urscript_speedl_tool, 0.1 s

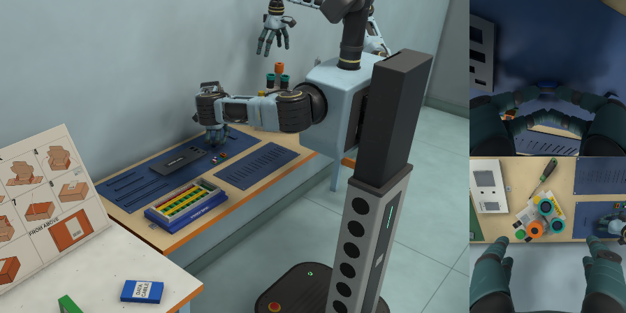R 168 584 1816, 0 100 0, -66 0 -75, 112, tips 19 -66 131, 19 66 131, -19 66 131, -19 -66 131. L -28 897 1594, 16 99 -6, 35 0 94, 17, tips 18 16 109, 19 -17 109, -19 -7 109, -19 7 109. Base. Camera 901, 2 51 86, 100 -3 0

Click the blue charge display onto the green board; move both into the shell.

speedl(in_tool([0.000, 0.000, 0.000, 0.00, 0.00, 0.00]), a=5) # right
rq_move(0) # right
set_thumb([0.000, 0.000, 0.000]) # right
set_index([0.000, 0.000, 0.000]) # right
set_middle([0.000, 0.000, 0.000]) # right
set_ring([0.000, 0.000, 0.000]) # right
speedl(in_tool([0.000, 0.000, -0.004, 0.00, 0.00, 0.00]), a=5) # left
rq_move(227) # left
set_thumb([0.000, 0.000, 0.000]) # left
set_index([0.000, 0.000, 0.000]) # left
set_middle([0.000, -0.005, -0.011]) # left
set_ring([0.000, 0.005, -0.011]) # left
set_base([0.000, 0.000, 0.00])
